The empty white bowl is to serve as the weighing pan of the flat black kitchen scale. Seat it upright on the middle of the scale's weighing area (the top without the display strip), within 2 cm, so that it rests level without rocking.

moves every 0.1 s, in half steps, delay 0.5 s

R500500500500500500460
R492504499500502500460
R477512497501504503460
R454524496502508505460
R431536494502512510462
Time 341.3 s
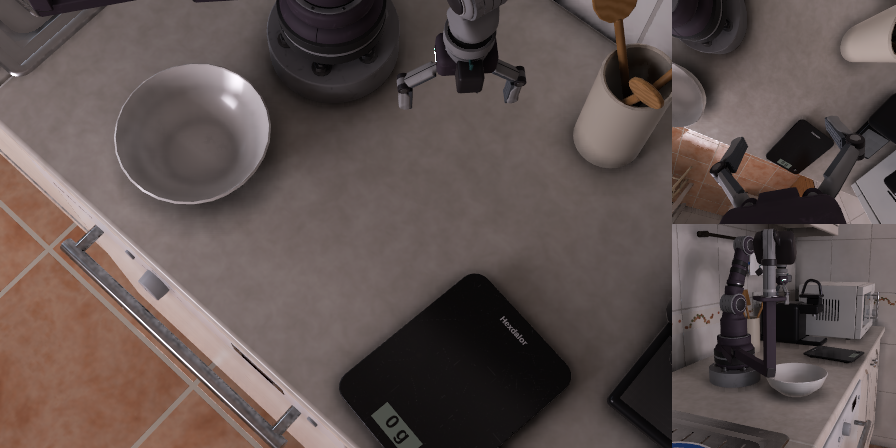C568 R526706364500600500600500505092e501656405

R411546495503516514500
R399552498504522517500
R391556501505526519500
R387560504506530522500
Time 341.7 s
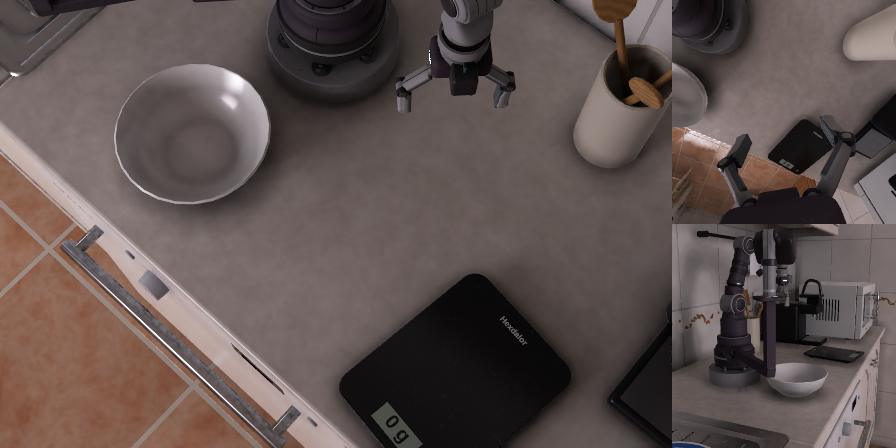C568 R522709364498600501600502502071e500656405

R388562507505532524500
R391564510504534526500
R399566513506534527500
R404566516506532527500
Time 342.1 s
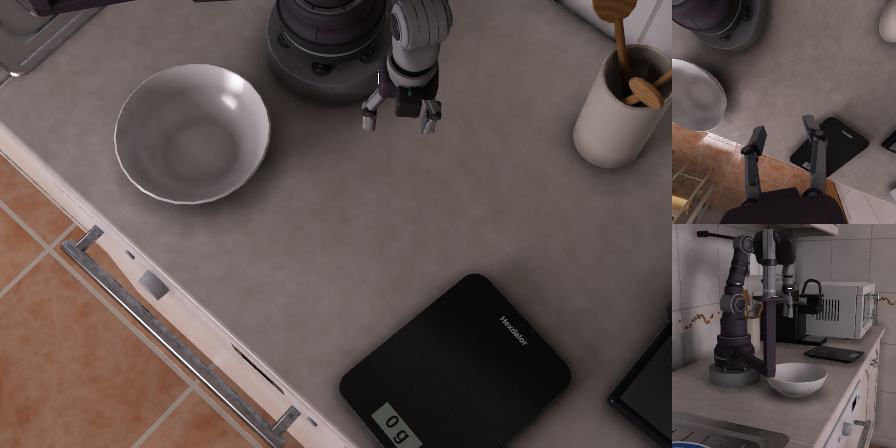C568 R507716363491600503599509491045e499655405

R419562516505530524500
R433558515504526521500
R453550513504520517500
R470540509502514512500
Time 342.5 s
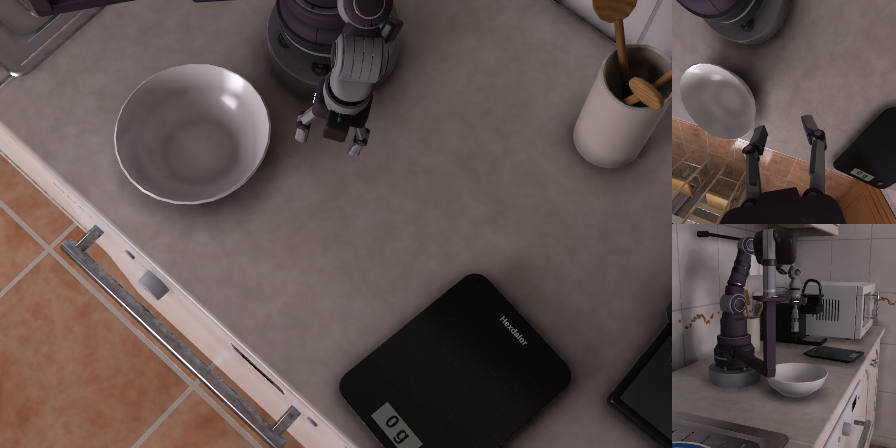C568 R487728364477597510593525471045e499657401

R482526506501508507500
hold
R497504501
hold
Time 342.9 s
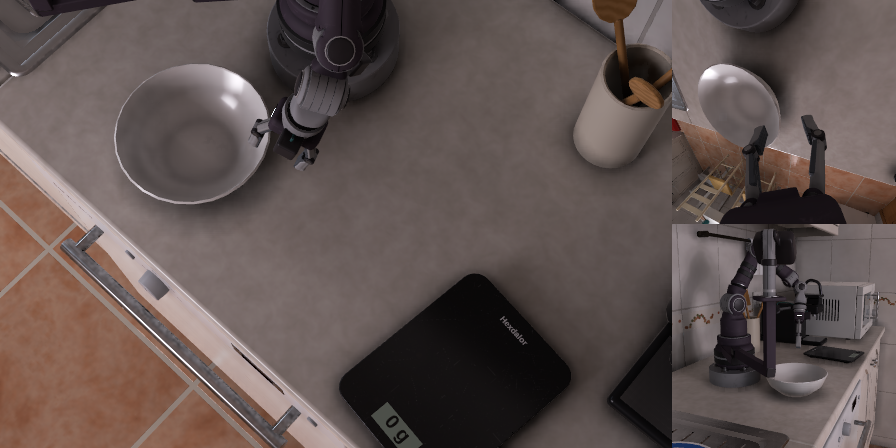C568 R477738366468593516584536460045e500660393

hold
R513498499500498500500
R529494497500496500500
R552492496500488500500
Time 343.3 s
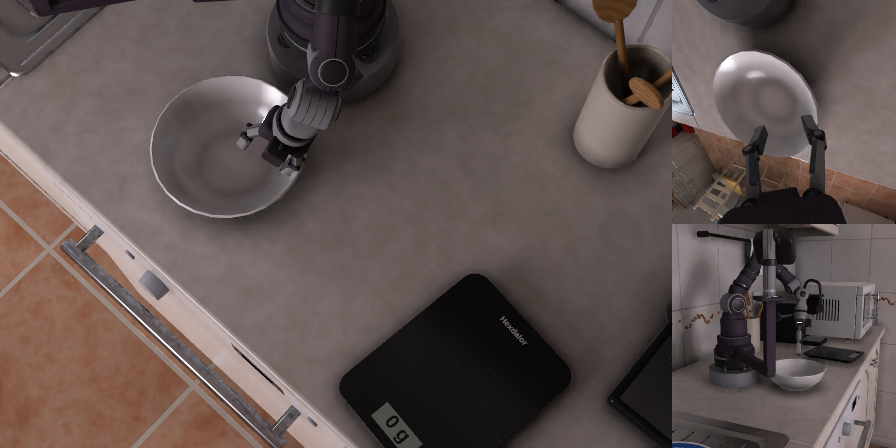C568 R475740367467593517582538458045e500662390

R565494495500482500500
R567498496500480500500
R557502498500480500500
R539506499501484498500
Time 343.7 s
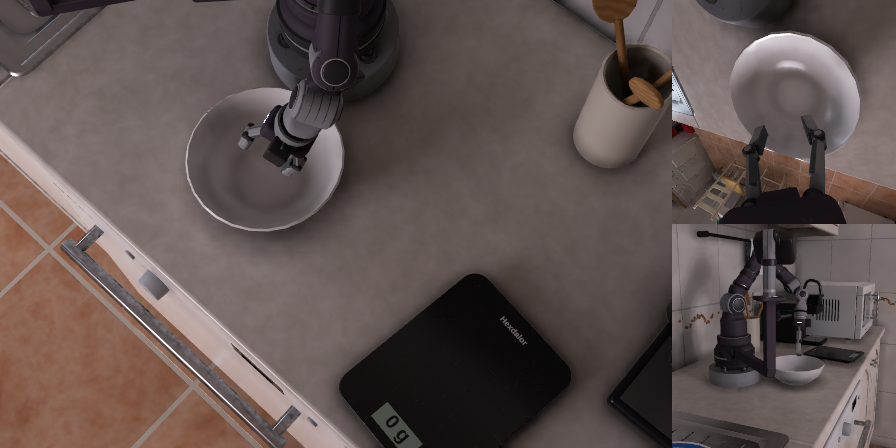C568 R477740367466593517583538458045e500662391

R522508500501488498500
R509506499500492500500
hold
hold
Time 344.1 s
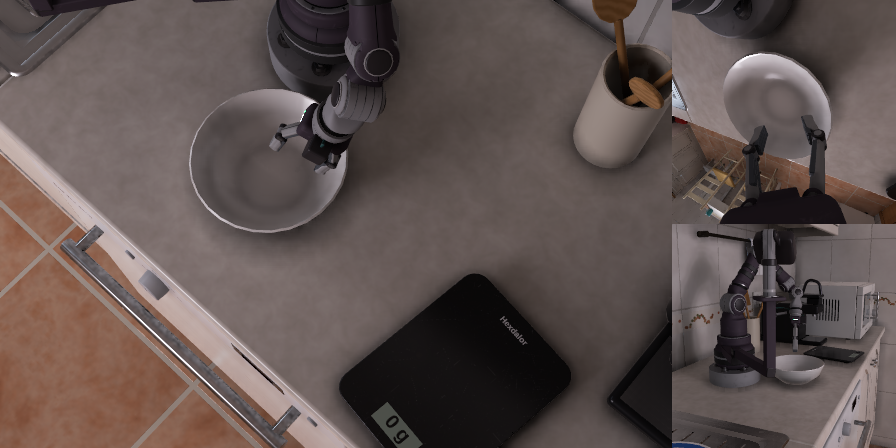C568 R487739366464593513587538467045e504661393

R500500500
hold
hold
R515496500
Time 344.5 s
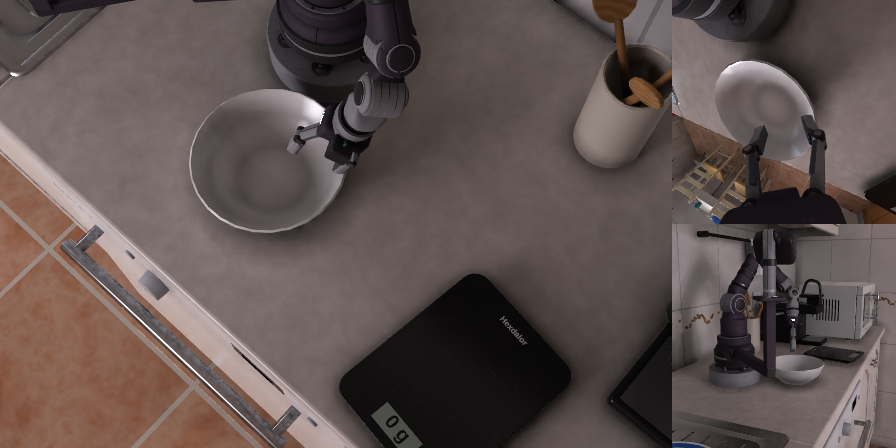C568 R490740366464593511588538472045e505662393

R530494500500496500500
R548494499500488500500
R555502499501478498500
R539524499501474498500
R514546502501476498491
R492560503500482500500
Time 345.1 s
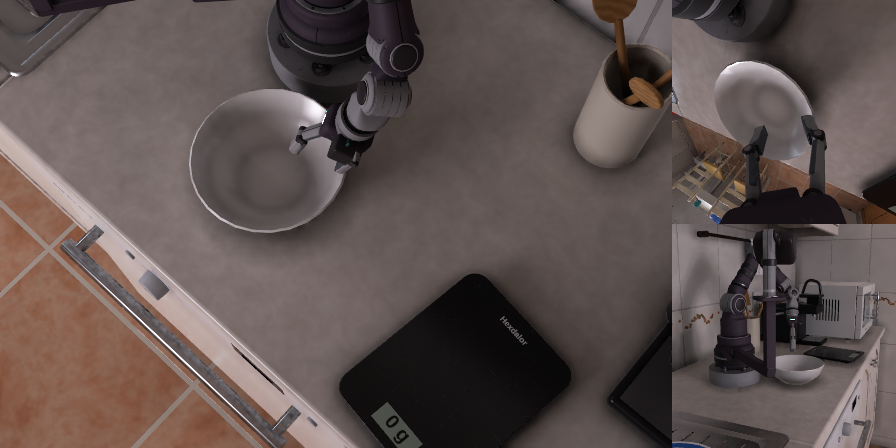C568 R492740366464593511588538473045e506662393

R483562504500490500482
R481550503
R486536503
R492520503
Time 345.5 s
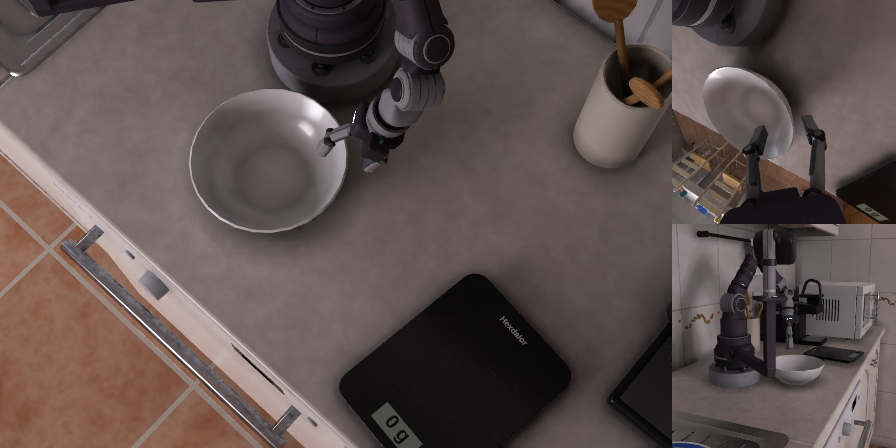C568 R499743366463593507591538484045e509663393

hold
R498504499
R500502500500500500472
hold
